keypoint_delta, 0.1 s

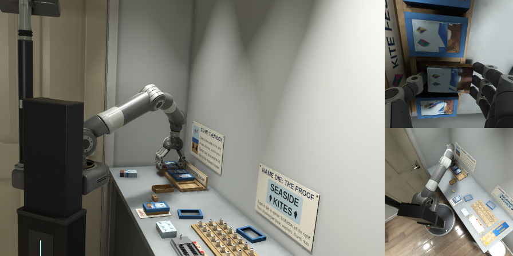R -87 606 2033, -10 99 -4, -92 -10 -39, 92, tips 0 -58 176, 30 57 178, 0 57 178, -30 57 178. Base. Camera 658, 1 18 98, 100 -7 0

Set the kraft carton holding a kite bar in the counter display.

R500503500496500499504502502t500500500 B500500500
